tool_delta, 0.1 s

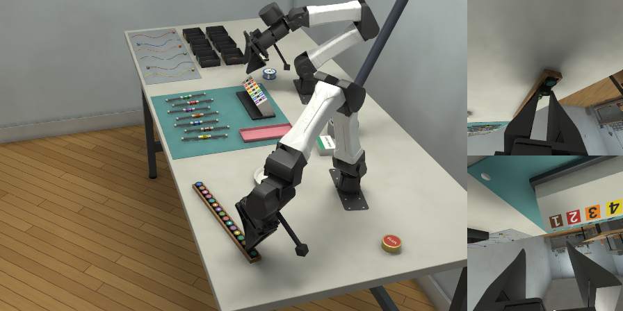R 61 904 1901, -80 59 -10, 14 1 -99, 75. L 58 980 1050, -48 85 22, -71 -22 -67, 20. Camera 1011, 1 56 83, 100 -1 0

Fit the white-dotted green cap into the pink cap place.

R500500500 L501497500500501494498
